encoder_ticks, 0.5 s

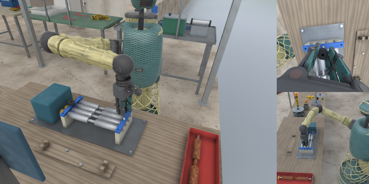R joints 115 32 79 93 -69 -91 -169, 762 -68 154, -1 0 -100, 75 -66 0, 29. Torso joints 453. Base. Camera 1388 -12 703, -81 1 -58, -1 100 4
3354,2410,2945,3109,1266,1008,128,29,453,0,0,2048

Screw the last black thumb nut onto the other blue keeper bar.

3336,2411,2965,3110,1251,1000,107,0,453,0,0,2048
